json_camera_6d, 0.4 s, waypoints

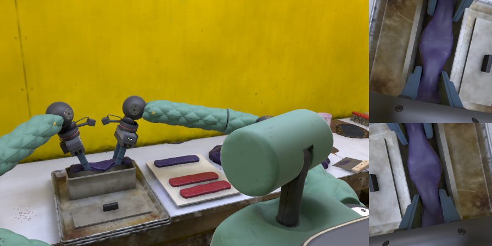R -252 137 1254, -34 92 18, -41 -31 86, 32. L -356 150 1209, 28 85 45, 40 32 -86, 32. Base. Camera 682, 3 -94 -33
{"right": {"position": [-0.252, 0.137, 1.254], "rotation": [-0.848, -0.221, -0.482, -0.406, -0.315, 0.858], "gripper": 0.032}, "left": {"position": [-0.356, 0.150, 1.209], "rotation": [0.870, -0.423, 0.255, 0.405, 0.315, -0.858], "gripper": 0.032}, "base": [0.000, 0.000, 0.000]}

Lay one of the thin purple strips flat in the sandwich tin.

{"right": {"position": [-0.253, 0.189, 1.271], "rotation": [-0.857, -0.197, -0.477, -0.406, -0.313, 0.859], "gripper": 0.032}, "left": {"position": [-0.357, 0.200, 1.227], "rotation": [0.876, -0.400, 0.268, 0.406, 0.312, -0.859], "gripper": 0.032}, "base": [0.000, 0.000, 0.000]}
